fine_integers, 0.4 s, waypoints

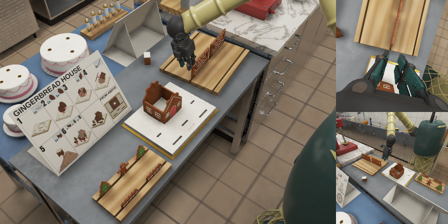R 791 -84 175, 7 -32 -94, -98 -19 -1, 24. Camera 65 692 1082, 48 -44 -76, -68 -73 -1
79134,-8426,17531,22435,-18528,3902,2409

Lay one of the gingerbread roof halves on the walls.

79732,-11415,18582,16623,-23430,2797,2409
